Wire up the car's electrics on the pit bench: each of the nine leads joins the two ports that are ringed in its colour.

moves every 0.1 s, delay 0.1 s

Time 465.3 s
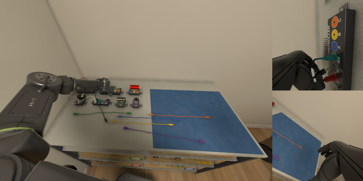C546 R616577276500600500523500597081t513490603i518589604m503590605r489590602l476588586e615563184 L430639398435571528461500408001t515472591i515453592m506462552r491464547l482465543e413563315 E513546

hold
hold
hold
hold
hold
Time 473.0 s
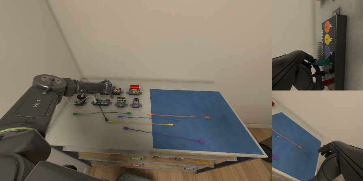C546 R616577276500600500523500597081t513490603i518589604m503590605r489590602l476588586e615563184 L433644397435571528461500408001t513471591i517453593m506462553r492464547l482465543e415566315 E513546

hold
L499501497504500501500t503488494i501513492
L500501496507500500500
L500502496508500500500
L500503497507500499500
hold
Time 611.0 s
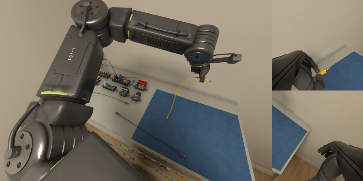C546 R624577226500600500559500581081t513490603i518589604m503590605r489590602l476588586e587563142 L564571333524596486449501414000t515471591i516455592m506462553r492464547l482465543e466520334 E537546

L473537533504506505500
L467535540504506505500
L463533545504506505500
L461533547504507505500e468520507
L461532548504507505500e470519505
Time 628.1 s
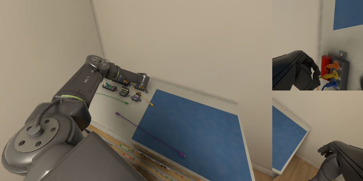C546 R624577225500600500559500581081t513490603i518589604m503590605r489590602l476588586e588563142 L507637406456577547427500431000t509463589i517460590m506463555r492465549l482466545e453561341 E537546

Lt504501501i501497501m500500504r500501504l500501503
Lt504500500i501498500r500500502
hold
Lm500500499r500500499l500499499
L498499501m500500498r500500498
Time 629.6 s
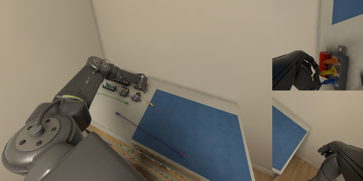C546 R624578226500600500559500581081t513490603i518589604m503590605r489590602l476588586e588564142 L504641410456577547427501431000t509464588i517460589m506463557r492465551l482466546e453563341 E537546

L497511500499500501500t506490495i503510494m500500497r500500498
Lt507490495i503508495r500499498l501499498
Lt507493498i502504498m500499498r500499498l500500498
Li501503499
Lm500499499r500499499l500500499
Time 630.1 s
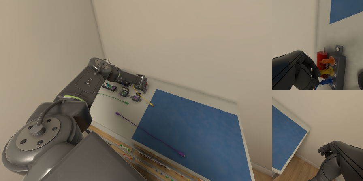C546 R624578226500600500559500581081t513490603i518589604m503590605r489590602l476588586e588563143 L504642410456577547427500431000t509459586i518467585m506463554r492465548l482465543e454564341 E537546

hold
hold
L497507501
L497509501
L497510501
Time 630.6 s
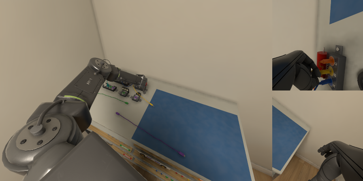C546 R624578226500600500559500581081t513490603i518589604m503590605r489590602l476588586e588563143 L504642410456577547427500431000t509458585i518468585m506462553r492464547l482465543e454564342 E537546

L497511501t507496500i500501501
Li500501500
Lt508495499i500502499
hold
L497510502
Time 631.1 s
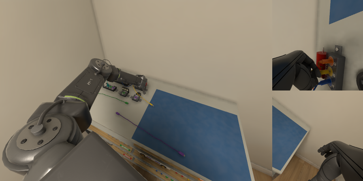C546 R624578226500600500559500581081t513490603i518589604m503590605r489590602l476588586e588563143 L504642410456577547427501431000t508457585i518469585m506462553r492464547l482465543e455565342 E537546

hold
hold
L497511501
L497513501
L496514501
L496515502
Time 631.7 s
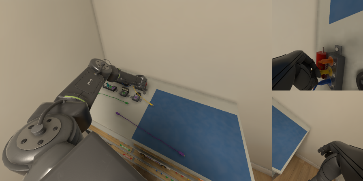C546 R624578226500600500559500581081t513490603i518589604m503590605r489590602l476588586e588563143 L504643411456577547427501431000t508457584i518469585m506462553r492464547l482465543e455565342 E537546

L496515502
hold
hold
L497516502
L496517502
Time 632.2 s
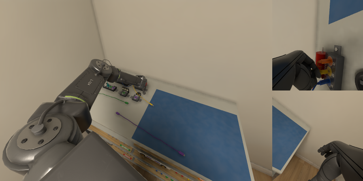C545 R624578226500600500559500581081t513490603i518589604m503590605r489590602l476588586e588563144 L504643411457577547427501431000t507456583i518470583m506462553r492464547l482465543e455566342 E537546

L496519502
L496520503
hold
hold
L496519503
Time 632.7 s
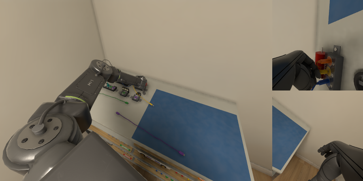C545 R624578227500600501559500581081t513490603i518589604m503590605r489590602l476588586e588564145 L504643411457577548427502431000t506456583i519471582m506462553r492464547l482465543e455566343 E537546

hold
hold
L496521503
L496522502
hold
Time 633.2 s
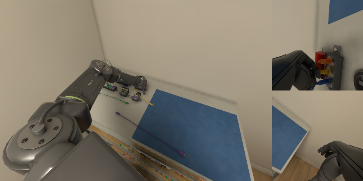C545 R624578227500600501559500581081t513490603i518589604m503590605r489590602l476588586e589563145 L504644411457577548427502431000t506456582i519472582m506462553r492464547l482465543e455567343 E537546

hold
Lt509498503i500498503
hold
hold
hold
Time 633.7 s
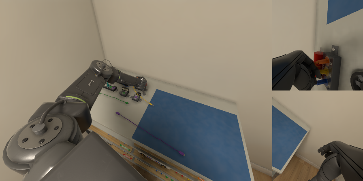C545 R624578227500600501559500581081t513490603i518589604m503590605r489590602l476588586e589563145 L504645411457577548427502431000t506455582i519472582m506462553r492464547l482465543e455567343 E537546

hold
L500510500
L503502497
L506496497498500502500
L508492497498500502500
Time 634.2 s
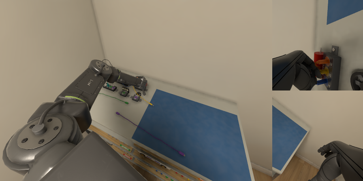C546 R624577226500600500559500581081t513490603i518589604m503590605r489590602l476588586e589563143 L505644408456577547428501431000t508456584i519471584m506462553r492464547l482465543e455565341 E537546

L508492497t508496500
Lt508495498
Lt507495498
hold
hold
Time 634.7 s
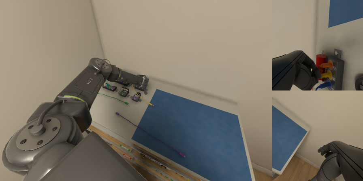C546 R624577225500600500559500581081t513490603i518589604m503590605r489590602l476588586e588563142 L506642407455577546427499431000t509455587i519471584m506462553r492464547l482465543e455564341 E537546

hold
hold
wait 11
L499496499
L498491499
L498487499
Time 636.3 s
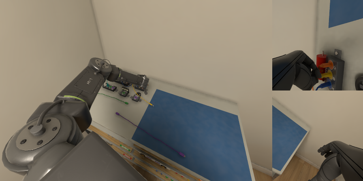C546 R624577225500600500559500581081t513490603i518589604m503590605r489590602l476588586e588563142 L506640407455577546427499431000t509455587i519471584m506462553r492464547l482465543e454563341 E537546

L497487500
L496489501501500499500e496493501
L495492503e498493501
L495498504t505508504i497487508m500501503r500501502l500501502e499497500
L495505504500500500500t505509504i498487507m500501505r500502504l501501504
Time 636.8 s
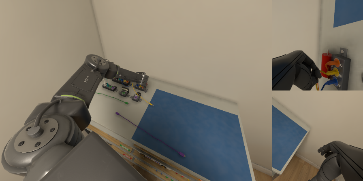C546 R624577225500600500559500581081t513490603i518589604m503590605r489590602l476588586e588563142 L505636408456577547427500431000t509456587i519470585m506462554r492464548l482465543e452560341 E537546

L496509502i498487506m499501506r500502505l501502505
L497511501m499500505r500501505l500501504
L497512501m500500504l500501503
L497512501r500500502
L498512501m500500502
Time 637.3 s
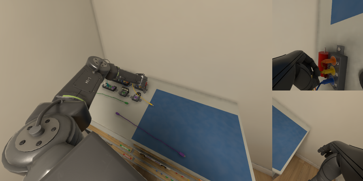C546 R624577225500600500559500581081t513490603i518589604m503590605r489590602l476588586e588563142 L504641409456577547427500431000t509460589i518465586m505463561r492466554l482467549e453563341 E537546

L498513501t505498499i500499502m500500499
L498514501t506494496i501503500m500500497r500500498l500499498
L497516501t507490494i501505499l501500498
L496515501m500500497r500500498l501500498
Lm500500497r500500498l501500498
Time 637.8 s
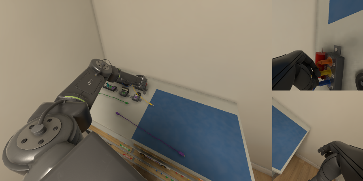C546 R624577226500600500559500581081t513490603i518589604m503590605r489590602l476588586e588563144 L504644411456577547427500431000t507459587i519468583m505463558r492466553l483467547e455566342 E537546

Li500502501r500500498
Lt510493497m500500497r500500498l500500498
Lr500500498l500500498
hold
L497506501t509495499i500498503
L498499500t506505502i498488506m500500502r500500502l500500501
L500493498t506515505i496478508m500500504r499499504l500500504
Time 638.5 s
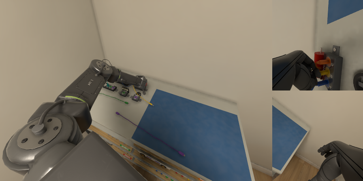C546 R624577226500600500559500581081t513490603i518589604m503590605r489590602l476588586e588563143 L504644410456577547427500431000t506457586i519470584m506463555r492466549l482467544e455566342 E537546

L501489497500500500500t506520505i496474508m500501505
L501489496t507521504i496475507m500502504r500500503
L501490497t507516503i496476506m500501503r500501502
Lt503505500i496477505m500500502r500500502l500500502
Lt501499499i496478504r500500501
